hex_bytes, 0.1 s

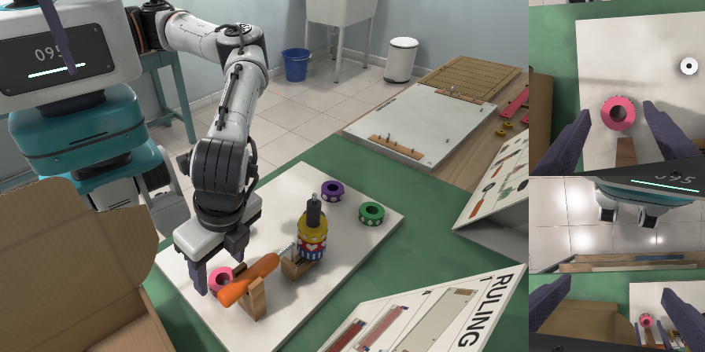R -368 169 463, 0 100 0, 84 0 54, 128. L -103 481 339, -15 98 14, 67 0 74, 74. Base. Camera 549, -3 63 78, 100 5 0

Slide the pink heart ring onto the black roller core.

8008008008008008000007EA80184A8008008006B1800800800
